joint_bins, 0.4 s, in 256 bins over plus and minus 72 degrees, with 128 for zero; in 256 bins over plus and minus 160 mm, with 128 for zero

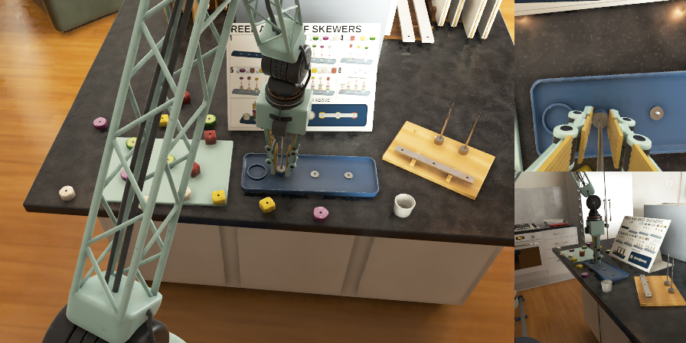R joints 21 36 120 0 24 168, 634 -235 42, -1 0 -100, -16 -99 0, 24. Torso joints 163. Camera -220 -251 1018, 65 6 -76, 9 -100 -1

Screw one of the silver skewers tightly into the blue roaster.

128 128 128 128 128 128 50 128
